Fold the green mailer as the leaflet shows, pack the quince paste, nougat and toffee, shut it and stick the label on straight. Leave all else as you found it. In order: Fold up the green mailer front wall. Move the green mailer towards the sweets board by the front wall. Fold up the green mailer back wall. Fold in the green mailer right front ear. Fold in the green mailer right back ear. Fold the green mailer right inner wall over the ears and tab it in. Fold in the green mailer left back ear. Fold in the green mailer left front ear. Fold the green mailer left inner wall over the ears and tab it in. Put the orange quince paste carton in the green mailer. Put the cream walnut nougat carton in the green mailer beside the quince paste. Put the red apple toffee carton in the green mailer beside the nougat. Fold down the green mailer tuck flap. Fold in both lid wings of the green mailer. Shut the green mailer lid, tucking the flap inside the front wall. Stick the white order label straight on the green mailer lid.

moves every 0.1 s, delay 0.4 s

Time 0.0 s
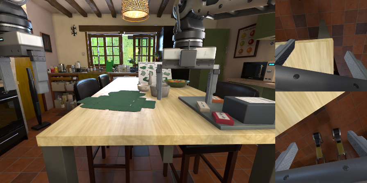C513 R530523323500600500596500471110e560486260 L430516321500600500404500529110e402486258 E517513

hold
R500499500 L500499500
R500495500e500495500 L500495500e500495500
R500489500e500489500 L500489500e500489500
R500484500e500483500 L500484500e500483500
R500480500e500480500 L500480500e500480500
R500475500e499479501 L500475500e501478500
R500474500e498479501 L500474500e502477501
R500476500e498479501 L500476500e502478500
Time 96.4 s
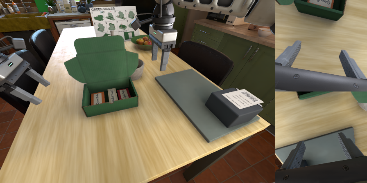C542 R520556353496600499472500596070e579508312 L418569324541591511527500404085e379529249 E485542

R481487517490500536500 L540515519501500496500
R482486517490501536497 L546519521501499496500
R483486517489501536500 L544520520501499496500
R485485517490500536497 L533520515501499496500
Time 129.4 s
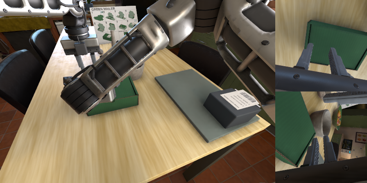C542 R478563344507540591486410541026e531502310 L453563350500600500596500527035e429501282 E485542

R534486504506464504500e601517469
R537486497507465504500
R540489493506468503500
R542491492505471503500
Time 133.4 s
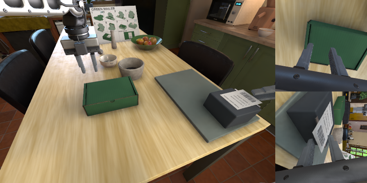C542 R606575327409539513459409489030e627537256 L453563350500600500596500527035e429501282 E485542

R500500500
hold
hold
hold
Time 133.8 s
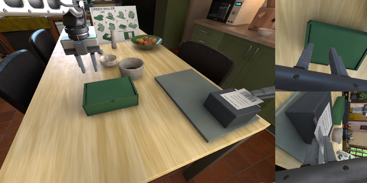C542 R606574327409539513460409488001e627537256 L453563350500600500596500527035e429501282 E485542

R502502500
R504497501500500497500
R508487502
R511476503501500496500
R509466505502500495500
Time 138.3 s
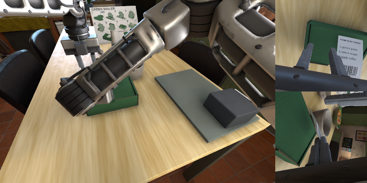C542 R477564342512540591488410541000e529505311 L453563350500600500596500527035e430501283 E485542

R502518493 L523525508
R501512496 L514529505e511525506
L506528502e500521504
L501523501e497516503
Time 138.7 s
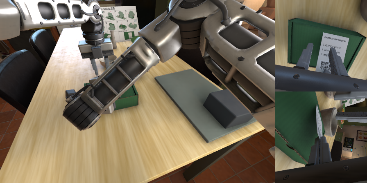C542 R477573339512540591488410541000e526511312 L465569355500600500596500528035e440508287 E485542

R500500500 L500515500
L499509500
hold
hold
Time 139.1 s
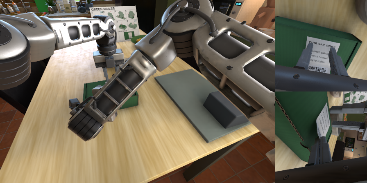C542 R478579337512540591488410541000e524515312 L472580357500600499596500529035e447518290 E485542

R500501500500500500513
hold
hold
hold
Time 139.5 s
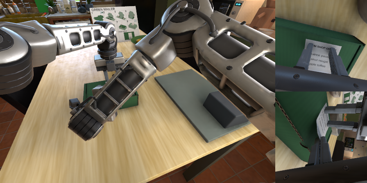C542 R478579337512539591488409541000e524515312 L472583357500600500596500529035e446520291 E485542

R501499499499500500500e500496499
R505497494e501494499
R513494491497500499500e509490501
R523489493493500498500
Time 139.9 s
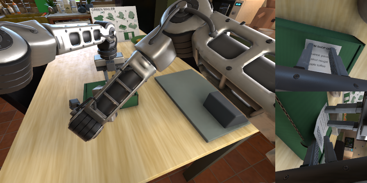C542 R478579337512539591488409540013e524515312 L472582357500600501596500529035e446520291 E485542

R533484499489500497500 L500505499
R541481506487500496500 L501499496
R544480511486501495500 L503495488
R543480511486501495500 L507494477
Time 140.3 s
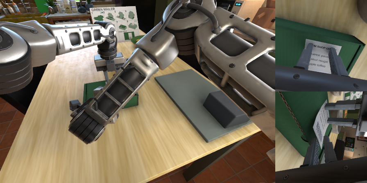C542 R481578334512541591487410542013e525513312 L472582357500600501596500529035e446520291 E485542

R536482508488500496500e551483493 L507499475
R526488505491500498500e537488493 L505509483
R515493504495500499500 L501512492
L500508498
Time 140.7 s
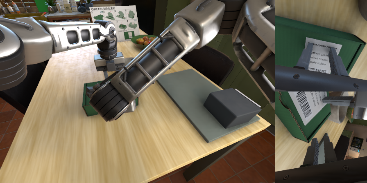C542 R497570335515556582483420557013e546503314 L473582355500600500596500529035e443517289 E485542

R501500501 L500504496
L501497494
L503494487
L507494478
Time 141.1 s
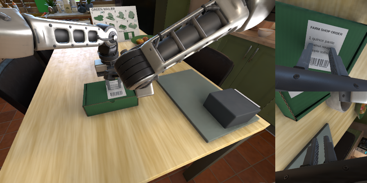C542 R509565338517566574480429568013e563498312 L475583348500600501596500529035e437512288 E485542

L507500476
L504509484
L502512493
hold
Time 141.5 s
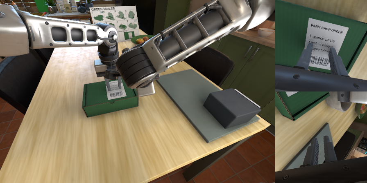C542 R509564338517566573480429568013e564498312 L476582345500600500596500529035e436510287 E485542

L501506498
hold
hold
hold
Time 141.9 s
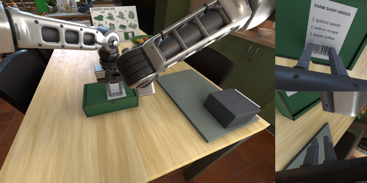C542 R509564338517566574480429568013e564498312 L478583338500600501596500529035e432507286 E485542

hold
R501500501
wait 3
R500500501500500500540 L501495498
R500500501500500500540 L499483497
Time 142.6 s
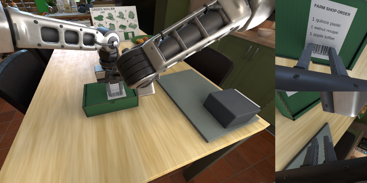C542 R509564338517566574480429568013e564498312 L478583338500600501596500529035e432507286 E485542

R500500500500500500535 L489468496
L478461492500500500509
L463463487e470474479
L453469482500500500509
L447474480
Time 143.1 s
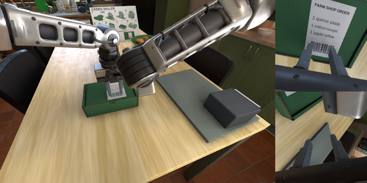C542 R509564338517566574480429568053e564498312 L478580337500600500596500529035e432506285 E485542

L449477480499500500506
L460482484
L473487489
L486494495
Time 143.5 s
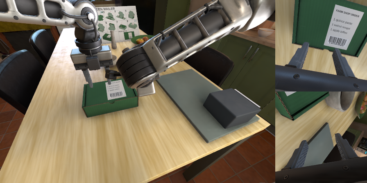C542 R509564338517566574480429568060e564498312 L463565332500600501596500529053e420496276 E485542

L495498499
hold
hold
hold
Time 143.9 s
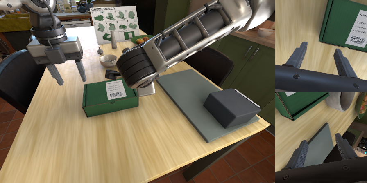C542 R509564338517566574480429568060e564498312 L446557325500600500596500529059e406492266 E485542

hold
hold
hold
hold
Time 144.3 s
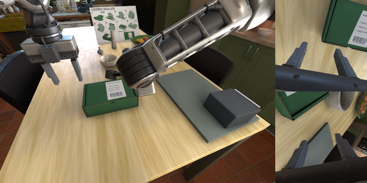C542 R509564338517566574480429568060e564498312 L445557325500600500596500529059e406492265 E485542

hold
hold
hold
hold
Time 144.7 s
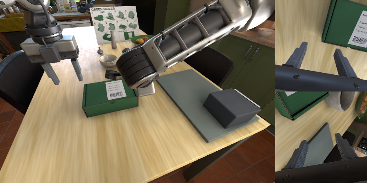C542 R509564338517566574480429568060e564498312 L445557325500600500596500529059e406492266 E485542

hold
hold
hold
hold
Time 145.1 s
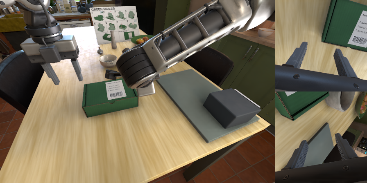C542 R509564338517566574480429568060e564498312 L445557325500600500596500529059e406492266 E485542

done
